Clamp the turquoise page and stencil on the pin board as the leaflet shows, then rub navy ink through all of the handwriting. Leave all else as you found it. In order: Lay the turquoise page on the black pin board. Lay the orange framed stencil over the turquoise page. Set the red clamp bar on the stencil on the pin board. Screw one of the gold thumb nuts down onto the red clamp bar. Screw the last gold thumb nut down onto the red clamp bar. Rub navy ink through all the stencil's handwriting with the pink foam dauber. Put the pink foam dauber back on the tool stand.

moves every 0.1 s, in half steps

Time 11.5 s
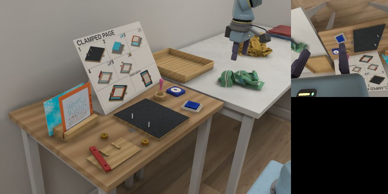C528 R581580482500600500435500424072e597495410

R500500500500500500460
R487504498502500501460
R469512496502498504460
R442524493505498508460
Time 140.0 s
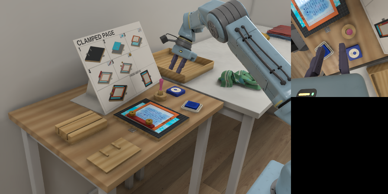C528 R535609526463589474443500582034e563544460

hold
hold
hold
hold
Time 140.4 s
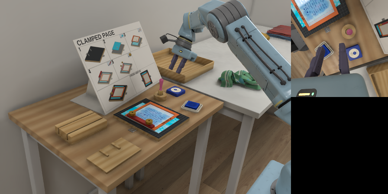C528 R535609526463589474443500582034e563544460

done
